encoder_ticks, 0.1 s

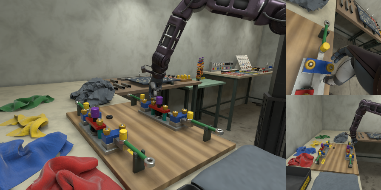R joints -20 111 -68 88 113 -24 127, 83 -629 89, 18 11 -98, -82 -54 -21, 48, tips 12 8 104, 20 70 105, 5 67 105, -8 33 52, -19 33 47. Torso joints 729. Base. Camera 877 -339 319, -89 -39 -25, -41 91 3
1815,3308,1269,3044,3335,1773,3493,48,12,8,104,20,70,105,5,67,105,-8,33,52,-19,33,47,729,0,0,2048

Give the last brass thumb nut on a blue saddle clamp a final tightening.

1817,3309,1267,3045,3336,1774,3492,45,12,10,105,20,68,105,5,68,105,-8,34,54,-18,33,48,729,0,0,2048
